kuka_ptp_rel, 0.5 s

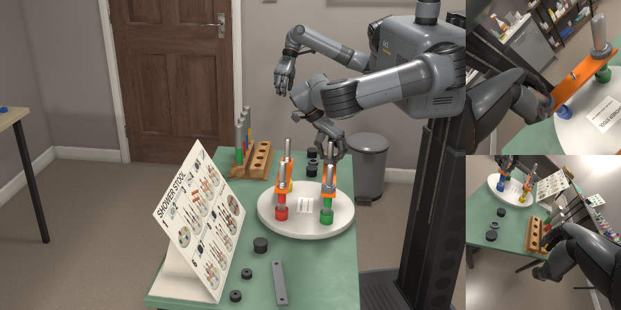R joints -23 42 44 113 87 -98 -59, 322 -523 233, 0 -1 -100, 65 76 0, 49, tips 16 14 123, 27 80 124, 6 80 125, -13 40 67. L joints 78 21 -88 108 110 -91 -111, 295 -39 170, 0 1 -100, 86 -52 0, 29, tips 17 -25 123, 26 -71 124, 6 -70 124, -13 -41 58. Torso joints 717. Base. Camera 800 1314 916, -12 -88 -46, -99 15 -3

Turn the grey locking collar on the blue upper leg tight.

R: PTP_REL {A1 0.12, A2 0.09, A3 -0.15, A4 -0.13, A5 -0.06, A6 0.04, A7 0.03}
R: GRIP(49.8)
L: PTP_REL {A1 6.38, A2 -8.78, A3 -7.74, A4 6.48, A5 -16.29, A6 -11.89, A7 -35.71}
L: GRIP(14.1)
L: SET_thumb({thumb_x -1.1, thumb_y 3.6, thumb_z 2.1})
L: SET_index({index_x 0.0, index_y -1.2, index_z 0.6})
L: SET_middle({middle_x 0.0, middle_y -1.1, middle_z 0.6})
L: SET_ring({ring_x -0.1, ring_y -1.0, ring_z -0.6})
